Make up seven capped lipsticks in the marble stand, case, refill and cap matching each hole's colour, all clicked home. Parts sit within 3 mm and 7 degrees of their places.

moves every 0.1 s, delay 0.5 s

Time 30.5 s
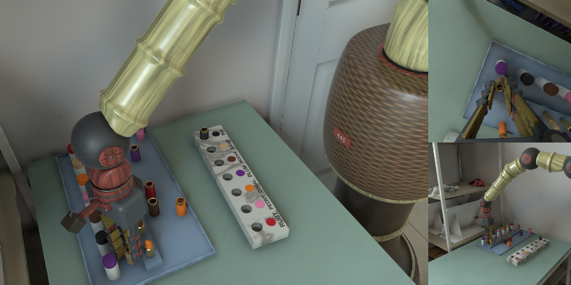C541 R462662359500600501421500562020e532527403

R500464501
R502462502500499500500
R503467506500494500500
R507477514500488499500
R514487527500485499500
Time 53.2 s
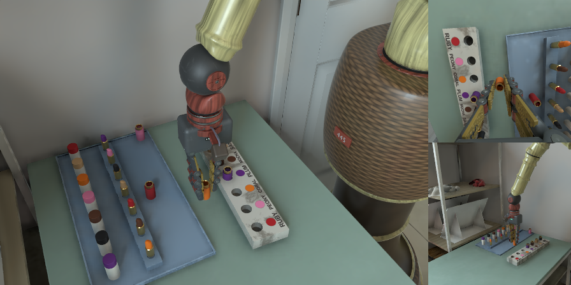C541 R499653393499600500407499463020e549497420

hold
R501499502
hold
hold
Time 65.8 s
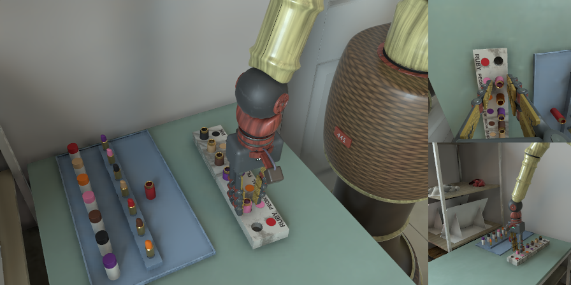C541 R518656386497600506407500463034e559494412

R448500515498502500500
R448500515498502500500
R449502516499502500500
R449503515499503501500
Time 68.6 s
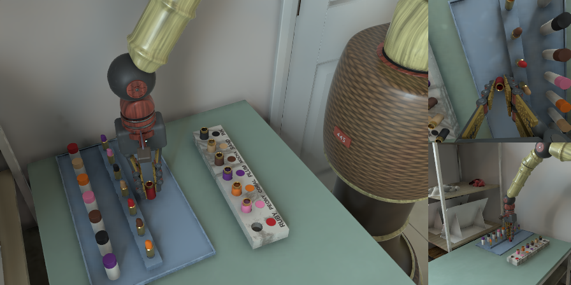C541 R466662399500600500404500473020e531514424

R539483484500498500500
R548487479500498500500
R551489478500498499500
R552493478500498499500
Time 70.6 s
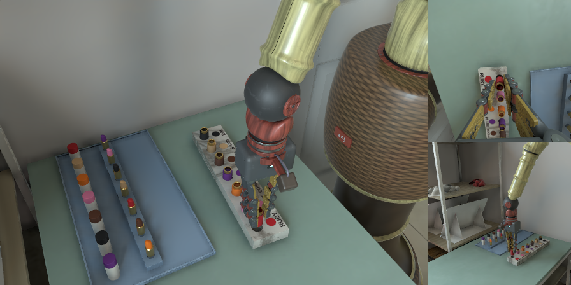C541 R523653374500600501407500463020e562493408

R501510501
R500505501
R500500501
hold
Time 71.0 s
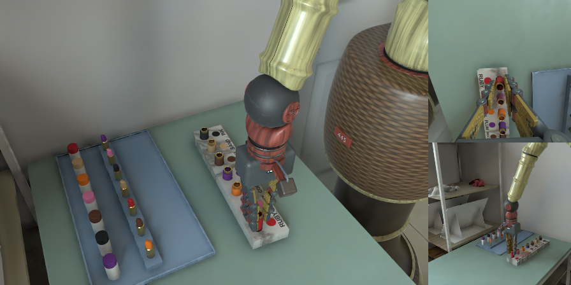C541 R523656374500600501407501463020e561495407

hold
R501498501499500500514
hold
R500498501500500500500
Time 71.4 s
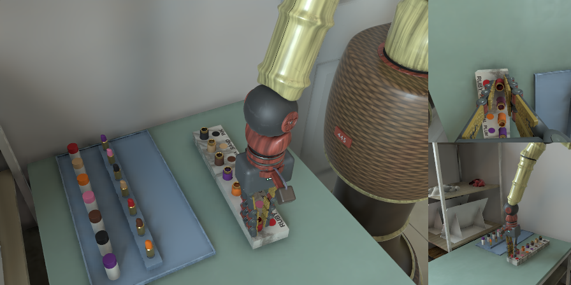C541 R523660374500600501407501463020e559498406

hold
hold
hold
hold
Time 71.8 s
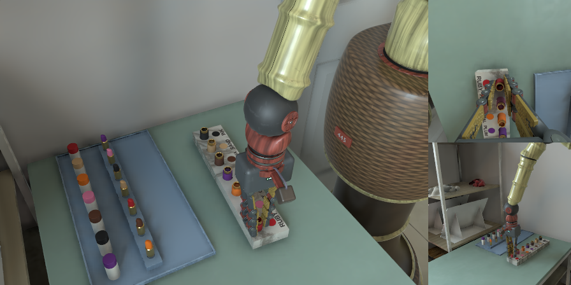C541 R523660374500600500407500463020e559498406

hold
hold
hold
R501487501500500500494
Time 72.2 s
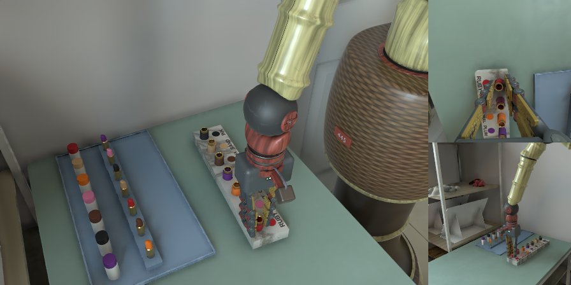C541 R523660374500600501407500463032e559498406

R500476501
R499470502
R497473504
R485481509
R470489514
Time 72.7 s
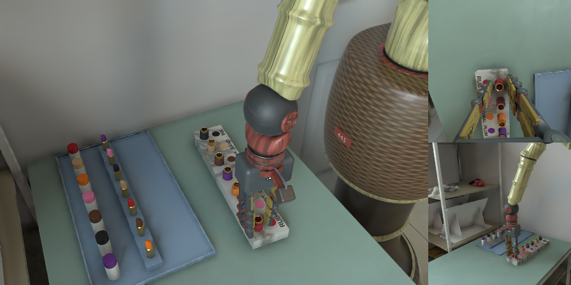C541 R523660374500600501407501463034e559498406

R458495521
R451496524
R449497526
R449497526
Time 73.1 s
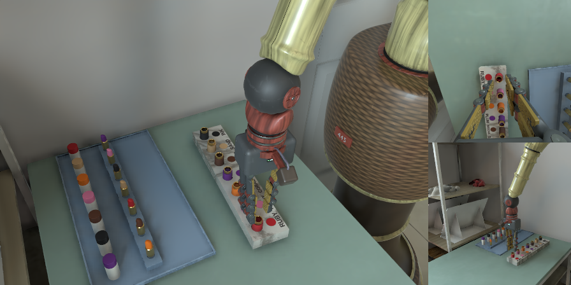C541 R522649375500600500407500463028e563491410

R450498526
R449498525
R449499525
R449499525
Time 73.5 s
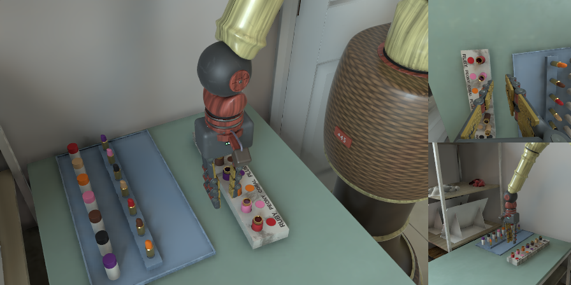C541 R503647383501600500407501463028e556493416

R449499525
R450500525
R453501524
R458502521
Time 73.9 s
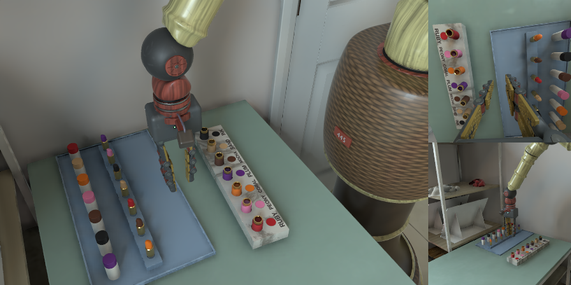C541 R481647394501600500407501463028e545498422

R468502516
R480502511
R491501505
hold
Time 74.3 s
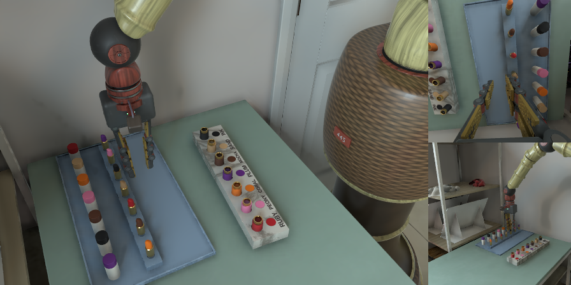C541 R459647404501600500407501463028e534507428

hold
hold
hold
hold
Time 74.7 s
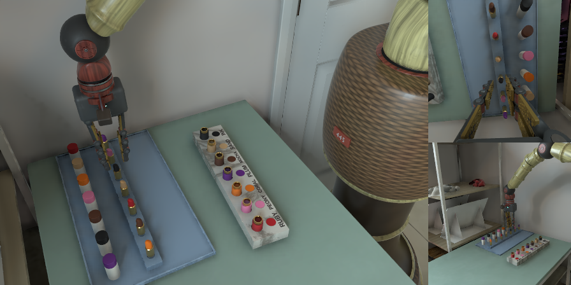C541 R446649410501600500407501463028e527515432

hold
R502498500
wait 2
R501498500
hold
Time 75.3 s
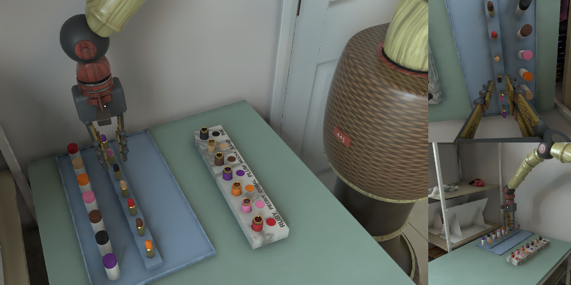C541 R446649410500600500407501463028e526515432

R501502500
R501508500
R501515500
R501520500
R502520500500500500472
R502515500
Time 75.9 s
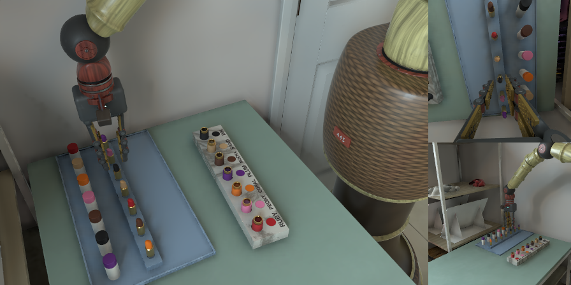C541 R446649410500600500407500463028e527515432

R501508500
hold
hold
R502498501
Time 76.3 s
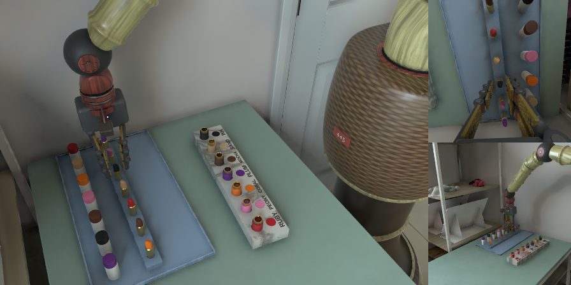C541 R446657409501600501407501463028e525519431

hold
hold
hold
hold
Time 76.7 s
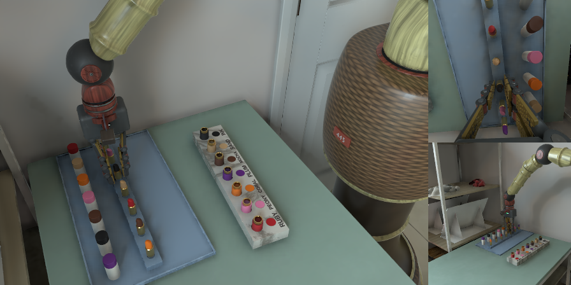C541 R446660409500600501407501463018e523523431

hold
R501489500
R502479501
R507474505
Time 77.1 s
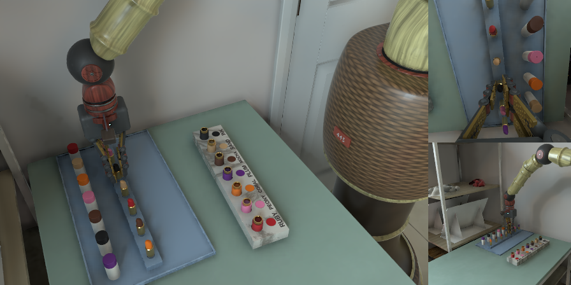C541 R446660409501600501407501463014e523522431

R515476510
R526479518
R535482525
R542487529
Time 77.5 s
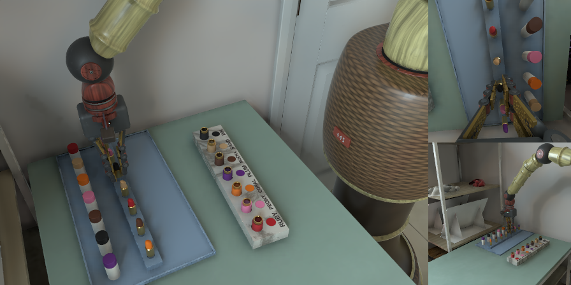C541 R446658409500600501407501463013e524522431

R543490529
R543492530
R543493530
R544494530
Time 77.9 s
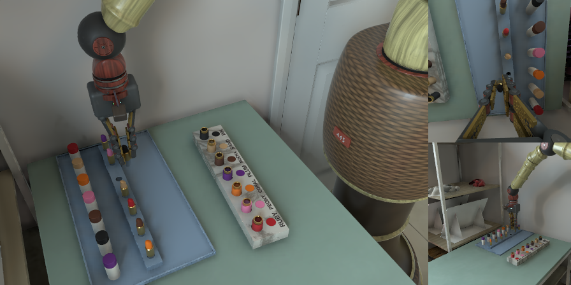C541 R454649415500600500407500463013e529511434

R544495529
R541497527
R535499524
R526501517
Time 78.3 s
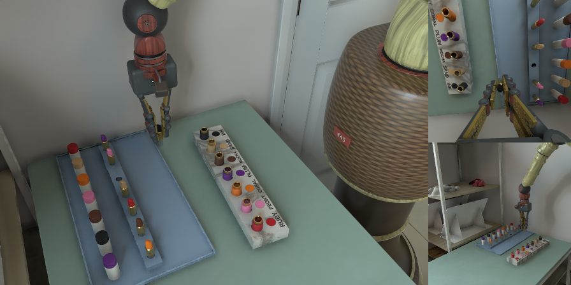C541 R472645428500600500407500463013e539498441

R516502511
R509501505
hold
hold
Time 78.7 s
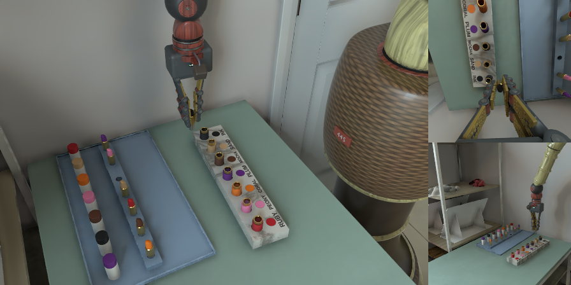C541 R490644440500600500407500463013e548490447

hold
R500503500
R498508500
R498510500500499501500
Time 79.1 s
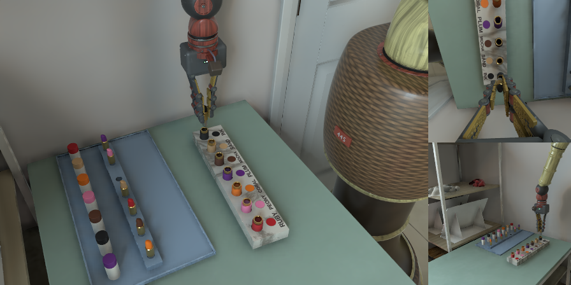C541 R495645444500600500407501463013e551488450

R499507500
hold
R502499500
hold
Re489500499
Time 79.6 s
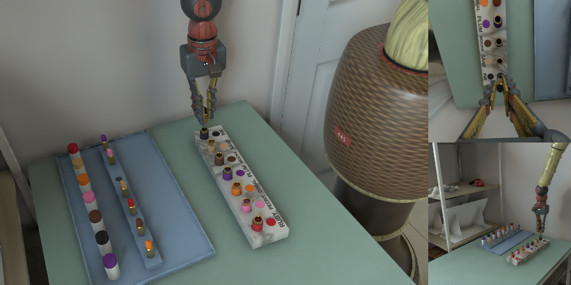C541 R495647444501600501407501463013e550489450

hold
hold
R500504500
R500510500
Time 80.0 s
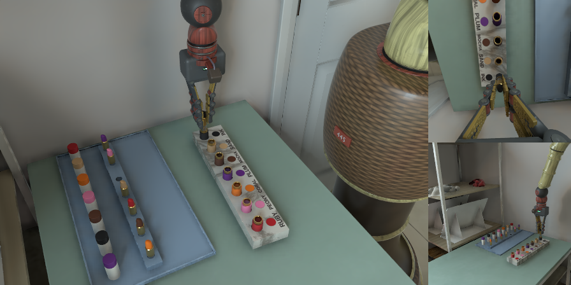C541 R495649444500600501407500463013e549490450

R501511500
R501508500
R501507500
R501510500
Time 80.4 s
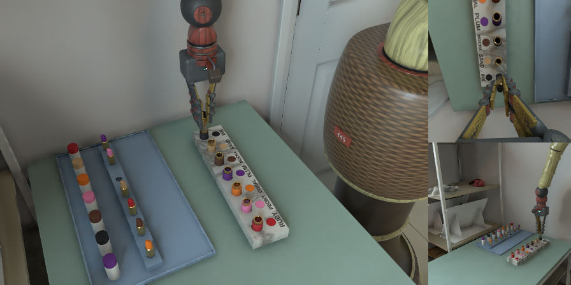C541 R495649444500600501407500463013e547490450

R501510500
R501510500
hold
hold
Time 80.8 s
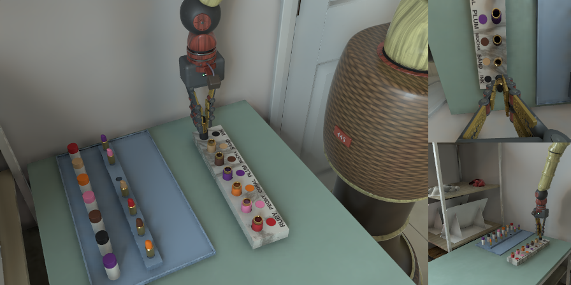C541 R494653444500600501407500463013e545493449

R501504500499500500514
R502499500
hold
R502499500
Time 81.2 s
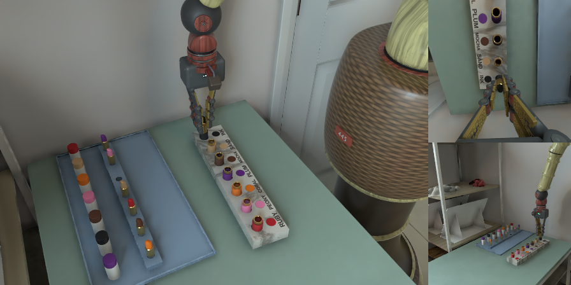C541 R494654444500600501407500462013e544493449

hold
hold
hold
hold
